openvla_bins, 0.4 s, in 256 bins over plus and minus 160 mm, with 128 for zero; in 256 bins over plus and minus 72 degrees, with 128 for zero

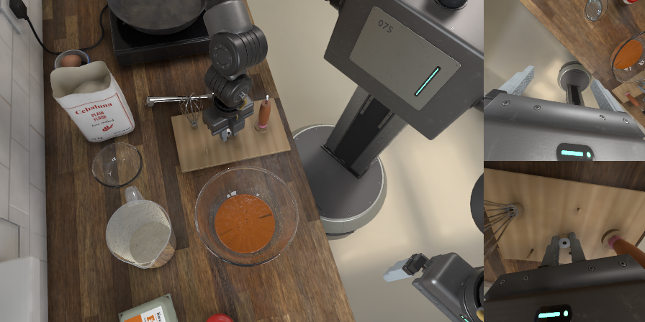R -34 -70 881, -4 41 91, 83 -49 25, 20. L 255 200 479, -4 41 91, -70 -67 27, 110. Base. Camera 800, 4 -41 -91

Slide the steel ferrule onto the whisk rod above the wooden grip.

128 126 122 128 128 128 0 128 128 128 128 128 128 255 128 128 128
